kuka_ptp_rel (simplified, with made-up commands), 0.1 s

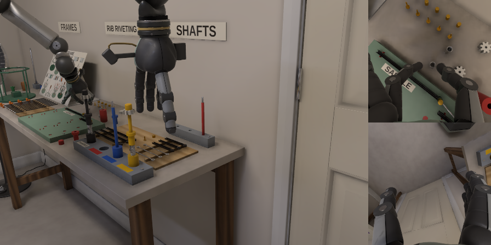R joints -39 133 22 112 -54 21 52, 483 -372 275, 0 0 -100, 0 100 0, 126, tips 0 -75 145, 23 74 147, 0 74 147, -23 74 147. L joints 88 89 -131 106 -36 -43 -118, 385 625 70, 28 48 -83, 82 -57 -5, 26, tips 0 23 145, 23 -102 129, 0 -21 147, -23 -102 129. Torso joints 834. Base. Camera 325 -989 465, 30 90 -32, 94 -33 -4

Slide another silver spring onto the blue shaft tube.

L: PTP_REL {A1 0.00, A2 -0.09, A3 0.01, A4 0.05, A5 -0.09, A6 -0.07, A7 0.16}
L: GRIP(25.9)
